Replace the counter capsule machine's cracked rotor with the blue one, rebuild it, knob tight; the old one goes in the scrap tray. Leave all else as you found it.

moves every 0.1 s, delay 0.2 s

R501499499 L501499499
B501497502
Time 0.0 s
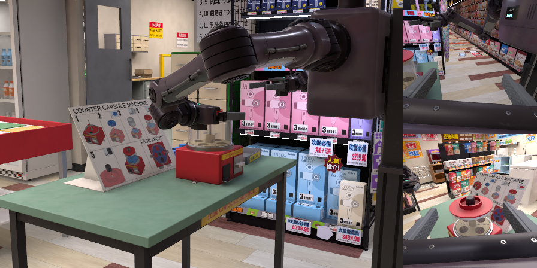C509 R553523673409507459459500591110e668539650 L521536568577507563563504422110e514497462

B503489507
L501500501 B506478513
B510467520
B513458525
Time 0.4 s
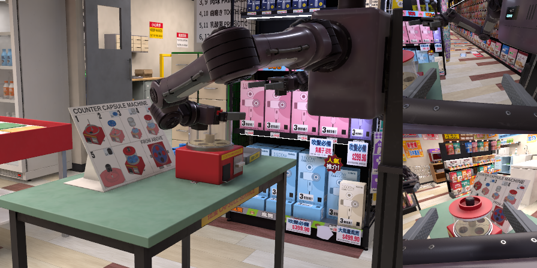C509 R551523675410507457457500590110e668539656 L522536570576507565564504424110e518497465

B515451529
B516446533
B518442536
B518440536
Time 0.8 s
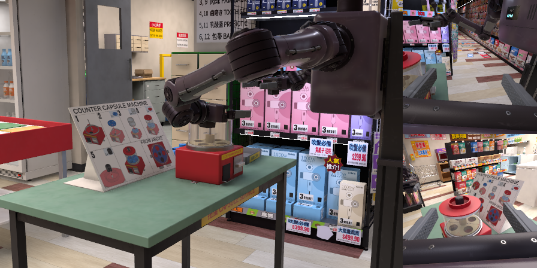C509 R547523692414507450449501586110e664539682 L526536585570507571571504430110e531497478

B518441536
B517444534
B516449531
B514455528
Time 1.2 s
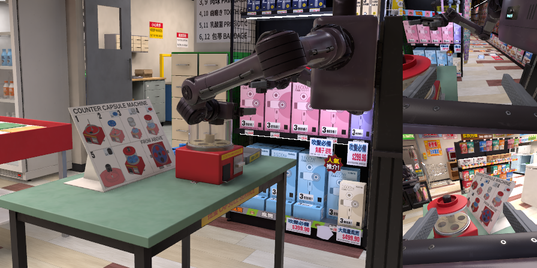C509 R540523709419507441441501581110e658539706 L530536600563507578578504437110e544497492

B511463523
B508472517
B505483511
B502493504
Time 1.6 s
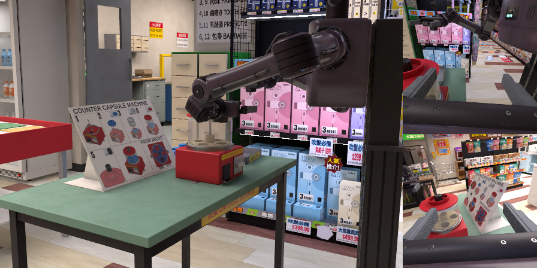C509 R532523722425507435434501575110e649539733 L532536613556507583583504444110e556497509

hold
hold
hold
hold
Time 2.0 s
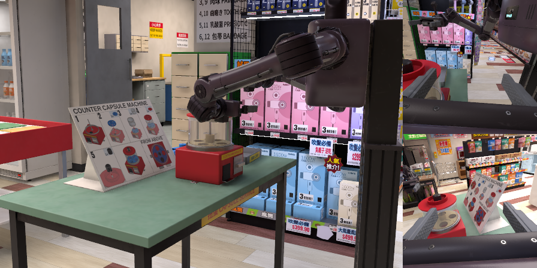C509 R531523722425507434434500575110e648539735 L532536613555507583583504444110e557497510

hold
hold
hold
hold
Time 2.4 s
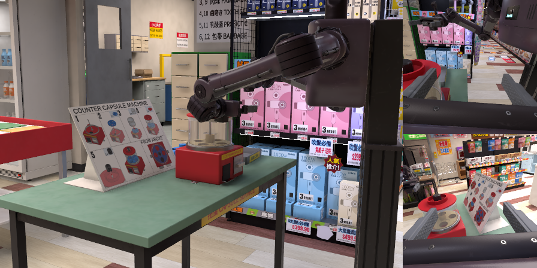C509 R531523723425507434434501575110e648539735 L532536614555507583583504444110e557497510

R498499491500501498500 L495498497499497499500
R494500484501502496460 L488497495497494498500
R492500478502504492460 L485497494494491498500
R491501475503507488460 L484498494493488497500
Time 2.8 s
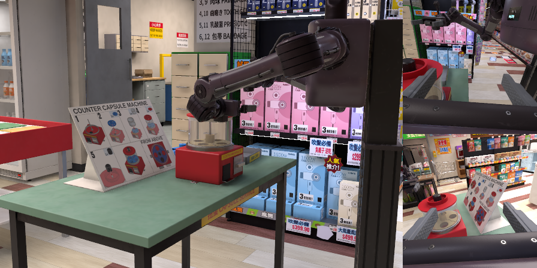C509 R530523721425509435435502576110e648540735 L530536613553507585585502447110e558497510

R492502475503508486500 L485498495492486496500
R492502476503508485460 L485498495491485495500
R492502477503508485463 L485498495491485495500
R492502478503508485500 L484499495491485496500
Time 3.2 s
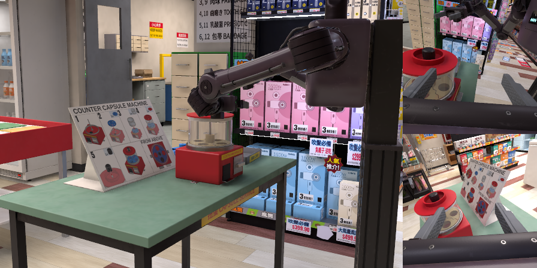C509 R525524708422529445445511583069e645538738 L522535611534517592594490467110e566492506

R492502477503508485500 L484499495491485496500
R493502477504507485500 L486498494492485496500
R495501482503506488500 L489498495493488496500
R498500488502505491500e482463521 L492499496495491497500
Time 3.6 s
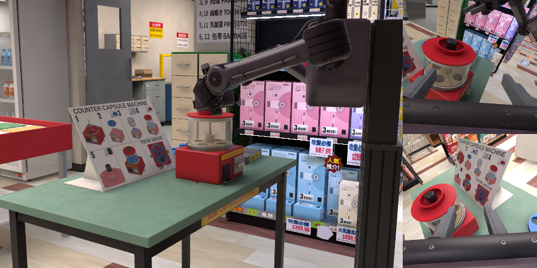C509 R521525698425550456459517590046e635525750 L514535608514528595598480492110e573488504

R499500489501504493500e482468515 L493499497496493498500
R498501490501504493500e478475511 L494499497495493498500
R497502489501505491500e464492505 L492499497494491498500
R497501487502505490500 L490499496494490497500
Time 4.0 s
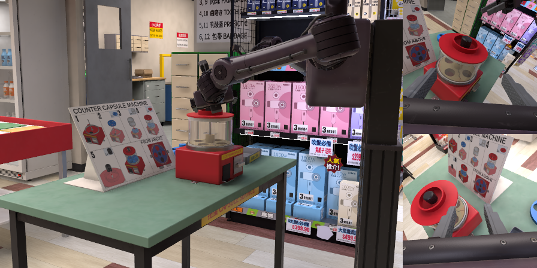C509 R520526693429560463468520593046e626511757 L511535607503535594597476505110e576487503

R496500483502505490500 L490499495494490497500
R495500483503505489500e445490494 L490499494494490497500
R496500483503505489500e455469498 L491499495494490497500
R497499484503505490500e463458498 L492499495494490497500
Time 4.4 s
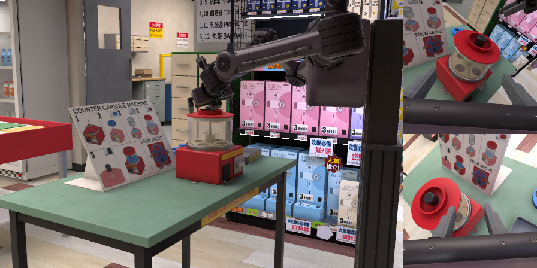C509 R517527686437572471479521596046e603511755 L505534604491543590593472523110e579485503

R498499484502506489500e467452495 L491499495494489497500
R497500483502506489500e468450490 L490498494493488497500e500499500
R496500482503506488500e467451483 L488499494492488497500e496504500
R496500480503507486500e465451475 L487499493491486496500e493504501
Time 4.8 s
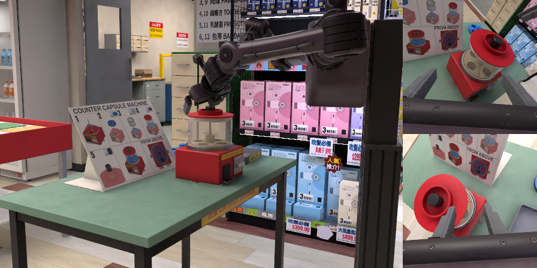C509 R516527678448583479491520598046e588491752 L501534602479553582586471541110e580485503

R495500478503508485500e466453469 L487499492491485495500
R496500478504508485500e468457463 L487498492491485495500
R496500477504508485500e471463460 L487498492491485496500
R496499477503508485500e474467457 L487498492491485496500
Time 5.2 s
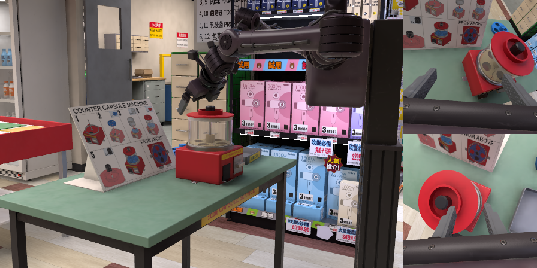C509 R513528669466593489507514599046e573470739 L494534598466565568572472563110e577486503

R496499478503508485500e478472456 L487498492490485495500
R496499479503507486500e481477455 L487498492490485495500
R496499479502506488500e485482457 L488498492491485496500
R496498480502506490500e488486460 L488498492491485496500
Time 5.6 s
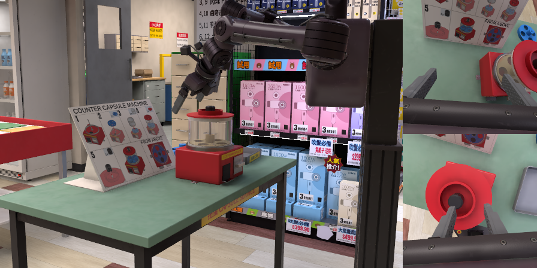C509 R511528658488599497522505597046e563457719 L488534594458576549554477581110e567489506

R497498482501504493500e490491465 L489497491490485495500
R498499486501502496500e494494474 L489497491490485495500
R499500492500501498500e497496483 L490498494491486496500e468497519
R500499497e498499492 L491498495493488496500e477484516
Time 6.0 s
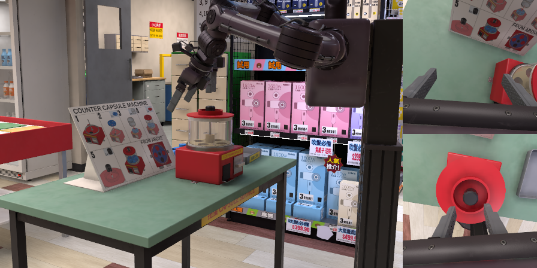C509 R509527650500600500528500596046e559452704 L482533589455585527532487594110e553491512

L493498495494490497500e485474513
R502499500 L493497494494491498500e488473512
L491497492494491498500e489473513
L491497493495493498500e490478513
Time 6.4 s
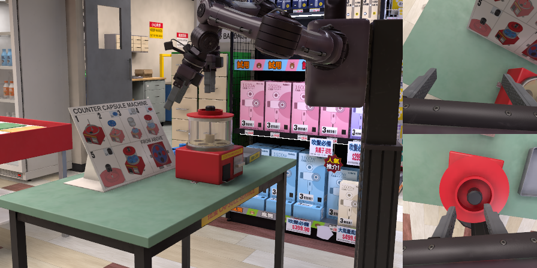C509 R508527649500600500529500596046e559451703 L478532587456589511515495599110e545482518

L492497495497495498500e492484511
L496498497498497499500
L499498499
hold
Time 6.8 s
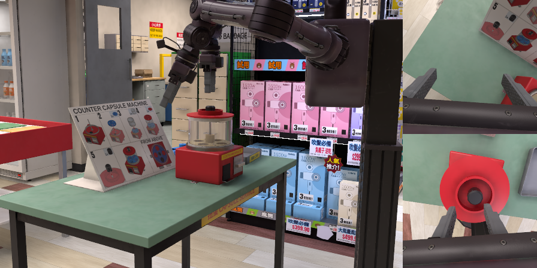C509 R508527649500600500529500596046e559451703 L474532584458591503507500600110e543474521

hold
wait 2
L502499501
R503499502 L503498502
hold
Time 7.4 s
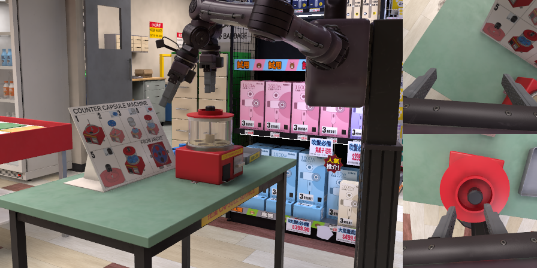C509 R508527649500600500529500596046e559451703 L474532584458591503507500600110e543475522

R502499502
hold
hold
R501502501500503500500
R502504502500507500500e500499497
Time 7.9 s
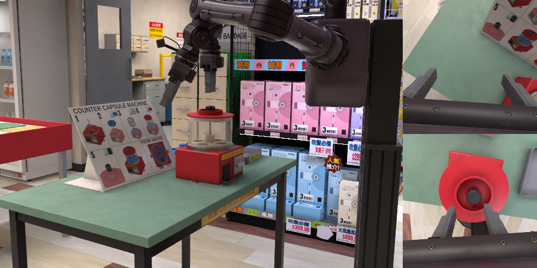C509 R508527649500600500529500596046e559451703 L474531584458591503507500600110e543474522

R502507503500511500500e501497498
R502510503500514501500e501497498
R502512503500516500500e500500499
R502512504500517500500e499501499
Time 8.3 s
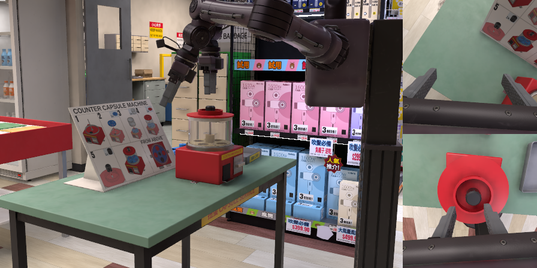C509 R508530650500600500541500591046e560450704 L474531584458591503507500600110e543474522

R502512504500516500500e499500499
R502512504500515500500e500500498
R502515503500511500500e499501498
R502518502500507501500e496506499
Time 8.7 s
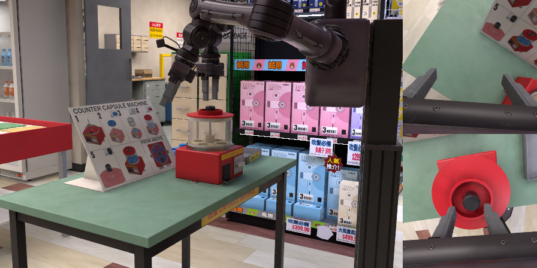C509 R508536651500600500562500578046e560450704 L474531584458591503507500600110e543475522

R502516501e494509500
R502513501500504500500e494509499
R501507501500523500500e494509500
R501501501500544500500e497505499
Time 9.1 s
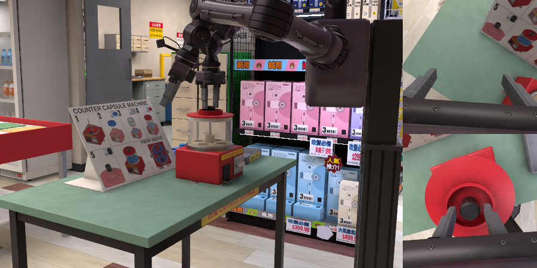C509 R509543652500600500570500572046e559453704 L474531584458591503507500600110e543474522

R502499501500552500500e498503499
R502499500500553500500e499501498
R502499500500554500500e499500497
R501499500500554500500e499502499
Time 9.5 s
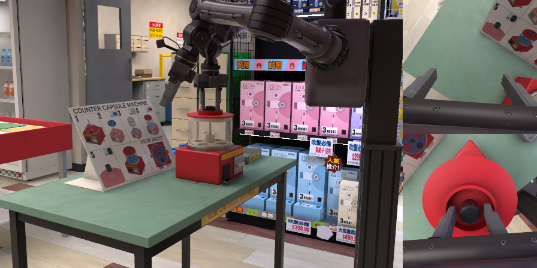C509 R509544652500600500599500515046e558454705 L474531584458591503507500600110e543474522

R501499501500554500500e498502499
R502500501500551500500e498502499
R502500501500533500500
R502499501500514500500
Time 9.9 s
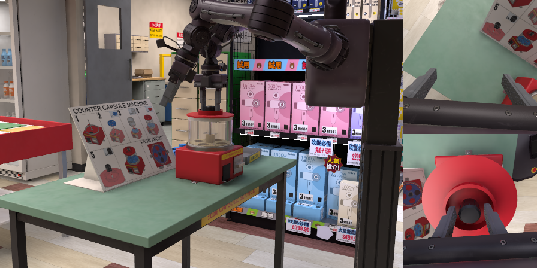C509 R509544652501600500577500437046e558454705 L474531584458591503507500600110e543474522

R501499501
hold
hold
R501499501500500500474
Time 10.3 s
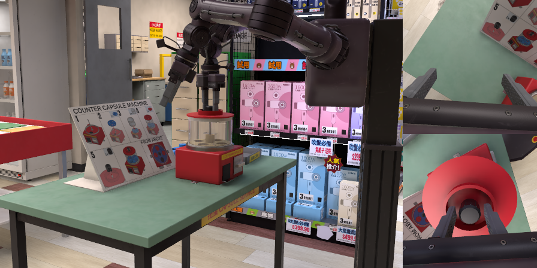C509 R509544652501600500562500421046e558455705 L474531584458591503507500600110e543474522

hold
hold
R502500500
hold
hold
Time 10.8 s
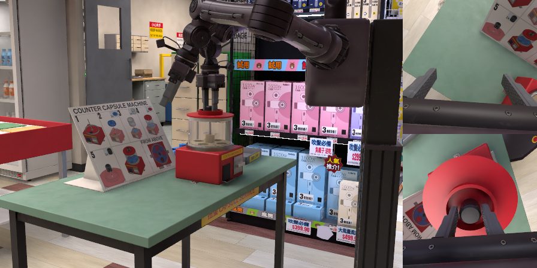C509 R509544652501600500562500421033e558455705 L474531584458591503507500600110e543474522

R502500501500496501500
R502500501500477501500
R502500501500456500500e504490492
R502500501500448500500
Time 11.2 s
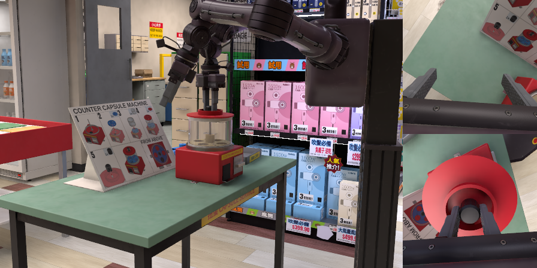C509 R509544652500600500568500426033e558455705 L474531584458591503507500600110e543474522

R502500501500447500500
R501500501500446500500e505487489
R501500501500446500500
R501500501500446500500
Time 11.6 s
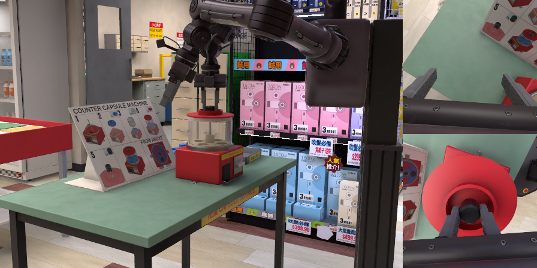C509 R509544652500600500600500507033e561448701 L474531584458591503507500600110e543474522

R501500501500446500500e507488488
R501500501500446500500
R501500501500446501500
R501500501500446501500e507489486
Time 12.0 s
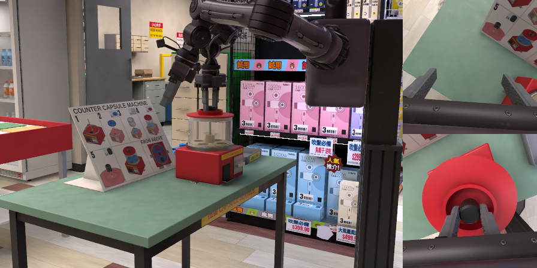C509 R509544652500600500562499579033e564442697 L474531584458591503507500600110e542475522

R501500501500446500500
R501500501500446500500e503496492
R501500501500446500500e499501499
R501500501499447500500e497503501
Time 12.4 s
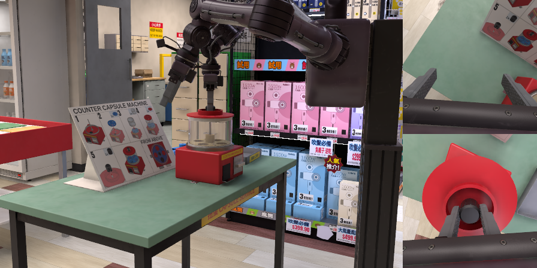C509 R509544652500600501483499598033e568438692 L474531584458591503507500600110e542475522

R501500500499447500500e497502501
R501500500499446500500e498502499
R501500500499446500500e499502499
R501500500499446500500e498502500
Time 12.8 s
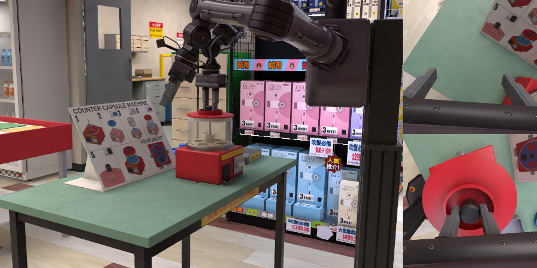C509 R509544652500600500416500554033e568438692 L474531584458591503507500600110e542474522

R501500500499446500500e497502500
R502500500500446500500e498502498
R502500500500447500510e498503499
R502500500500455500500e497504500
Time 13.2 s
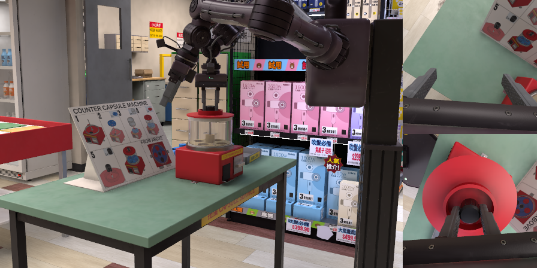C509 R509544652500600500404500474033e568438692 L474531584458591503507500600110e542474522

R502500501500465500500
R501500501500480500500
R501499500500494500500
hold
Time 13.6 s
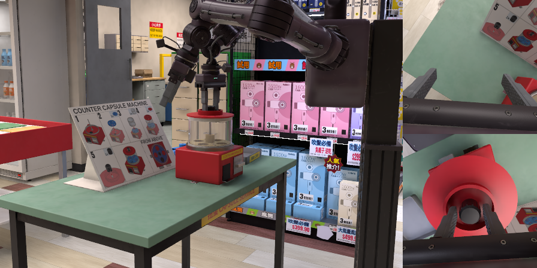C509 R509544652500600500430500428043e568437692 L474531584458591503507500600110e543475522

R502499501500500500500
hold
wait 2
R501500500500523500500
R501500500500546500500
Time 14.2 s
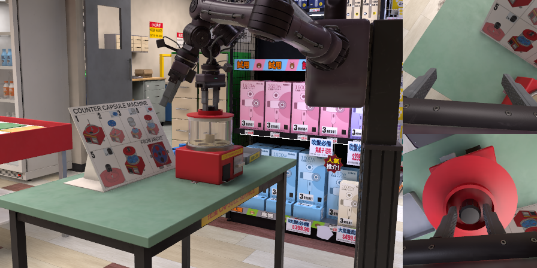C509 R509544652500600500431500428043e568437691 L474531584458591503507500600110e543475522

R501500501500554500500
R501499502500554500500
R501499501500554500500
R502500500500554500500
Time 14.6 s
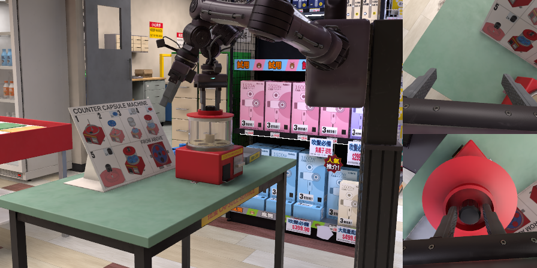C509 R509544652500600500401500486043e565442697 L474531584458591503507500600110e543475522

R502500501500553501500
R501499501500553501500
R501499501500554500500
R502500500500554500500
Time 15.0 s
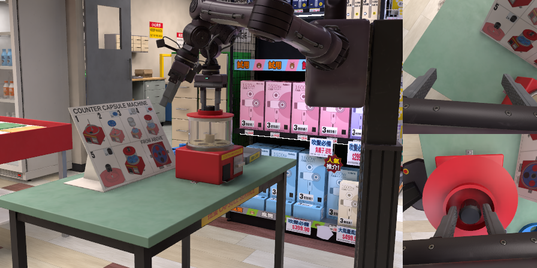C509 R509544652500600500423500564043e561449702 L474531584458591503507500600110e543475522

R502500501500554500500e493512503
R501499501500553500500
R501499500500553500500e496506499
R502500500500554500500e498502498
